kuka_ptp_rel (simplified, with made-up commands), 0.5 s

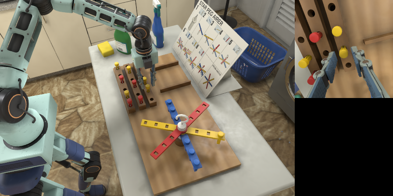R joints -68 59 -67 100 60 66 65, 492 208 106, 0 0 -100, 99 12 0, 36. Torso joints 397. Base. Camera 419 -509 843, 6 65 -76, 98 -18 -8

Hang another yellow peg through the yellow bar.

PTP_REL {A1 0.39, A2 0.71, A3 1.10, A4 0.16, A5 0.76, A6 -1.09, A7 -0.26}
